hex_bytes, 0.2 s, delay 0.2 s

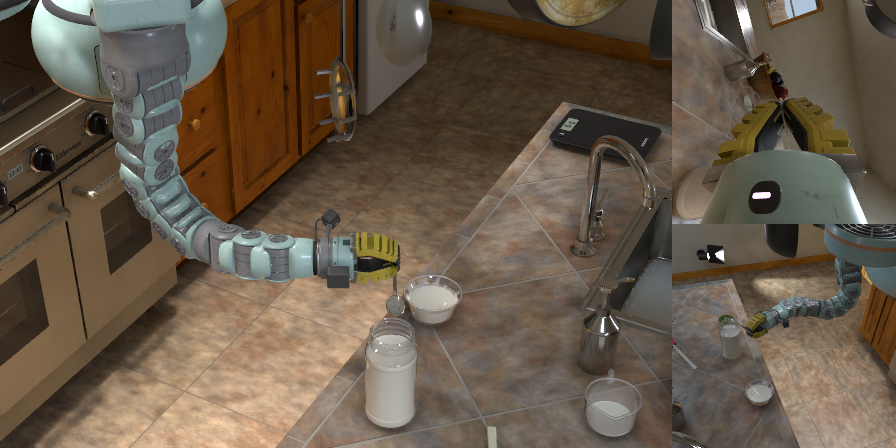R 84 1071 1473, 100 -1 -3, -1 -99 -11, 0. Camera 1290, 0 56 83, 100 1 0

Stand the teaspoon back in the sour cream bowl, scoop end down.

A367C486D8069617E7FFF
